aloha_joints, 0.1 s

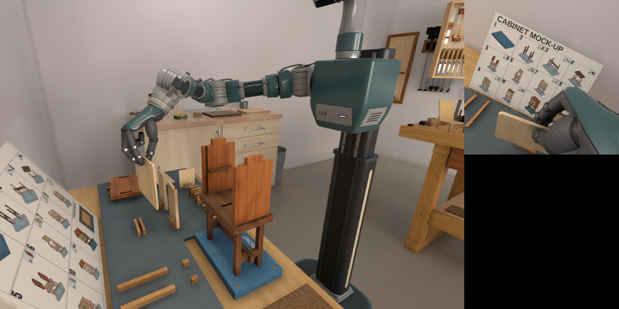R joints 78 37 -71 85 58 -64 55, 686 -83 210, 3 26 -97, 100 -2 3, 1, tips 15 37 124, 24 52 126, 7 54 125, -10 40 60, -21 39 54. Torso joints 683. Base. Camera 788 511 418, -49 -81 -32, -86 52 2
[1.355, 0.646, -1.242, 1.492, 1.017, -1.125, 0.957, 0.01, 0.015, 0.037, 0.124, 0.024, 0.052, 0.126, 0.007, 0.054, 0.125, -0.010, 0.040, 0.060, -0.021, 0.039, 0.054, 0.683, 0.000, 0.000, 0.000]

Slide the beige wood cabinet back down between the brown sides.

[1.438, 0.626, -1.232, 1.558, 1.041, -1.235, 1.029, 0.00, 0.016, 0.044, 0.122, 0.023, 0.048, 0.124, 0.006, 0.052, 0.124, -0.010, 0.040, 0.059, -0.021, 0.040, 0.053, 0.683, 0.000, 0.000, 0.000]
